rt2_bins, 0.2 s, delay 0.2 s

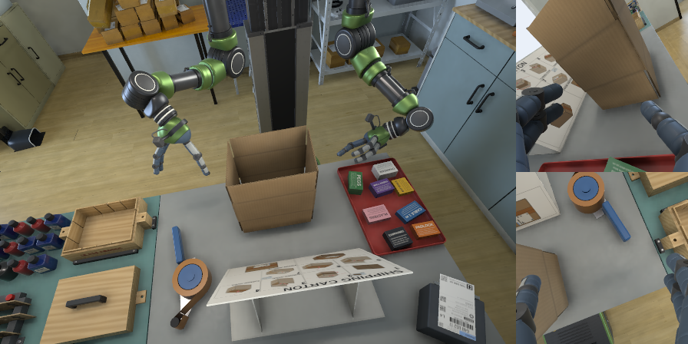R 428 -398 1039, 41 -12 -91, -29 -96 0, 126, tips 0 -75 146, 12 74 146, -12 74 146. L 402 130 930, 33 -93 -16, -75 -15 -64, 82, tips 0 50 146, 12 -49 147, -12 -49 147. Base. Camera 932 -185 1611, -61 1 -79, 15 98 -11

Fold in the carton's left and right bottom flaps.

0 128 128 128 128 128 128 0 128 128 128 128 128 128 128 128 128 128 128 128 128 128 128 89 128 128 128 128 128 128 128 128 128 128 128 128
